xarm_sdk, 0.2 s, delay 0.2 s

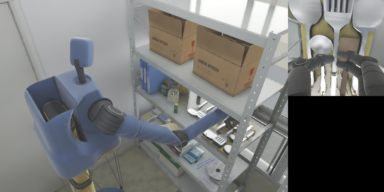R 979 -480 1067, -6 1 -100, 1 100 1, 5, tips 0 -16 159, 15 11 161, -15 11 160. Base. Camera -280 -1053 2371, 46 64 -62, 80 -60 -3
arm.set_servo_cartesian([978.6, -480.3, 1067.5, 179.7, -3.5, 179.4])
arm.set_gripper_position(26)
arm.move_thumb(0.0, -16.0, 159.3)
arm.move_index(15.2, 11.2, 160.8)
arm.move_middle(-15.2, 11.3, 160.4)
base.move(0.0, 0.0, 0.0)

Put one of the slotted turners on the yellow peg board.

arm.set_servo_cartesian([978.5, -481.3, 1048.5, 180.3, -4.8, 179.3])
arm.set_gripper_position(0)
arm.move_thumb(0.0, -5.5, 153.0)
arm.move_index(15.2, 3.1, 156.5)
arm.move_middle(-15.2, 4.1, 156.2)
base.move(0.0, 0.1, 0.0)
